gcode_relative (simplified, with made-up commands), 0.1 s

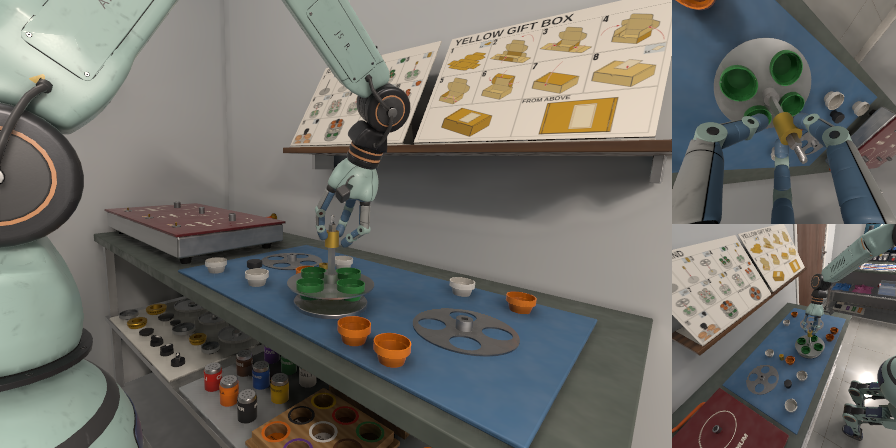R 438 26 158, 1 41 -91, 0 91 41, 32, tips 0 -29 146, 20 10 152, -19 7 151. Base. Camera -63 -448 291, 72 68 -17, 69 -72 2

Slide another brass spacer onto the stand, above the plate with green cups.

G91 G1 X0.0 Y0.0 Z-13.3 A-0.2 B-0.1 C0.0 S16.8
